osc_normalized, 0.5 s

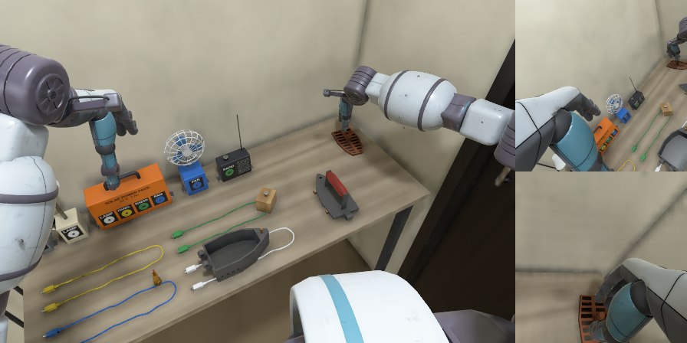R 942 -82 120, -4 3 -100, 96 -27 -4, 34, tips 22 31 153, 34 85 155, 9 86 155. L 468 507 496, 0 0 -100, -100 0 0, 119, tips 21 14 152, 30 -130 154, 6 -130 154. Camera -22 262 927, 69 -1 -73, -8 -100 -6

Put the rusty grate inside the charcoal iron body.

[0.095, -0.157, -0.155, -0.041, -0.040, -0.038, 0.42, 0.000, 0.000, 0.000, 0.000, 0.000, 0.000, 0.000, 0.000, 0.000, 0.000, 0.001, 0.000, 0.000, 0.000, 0.000, -1.00, 0.000, 0.000, 0.000, 0.000, 0.000, 0.000, 0.000, 0.000, 0.000]
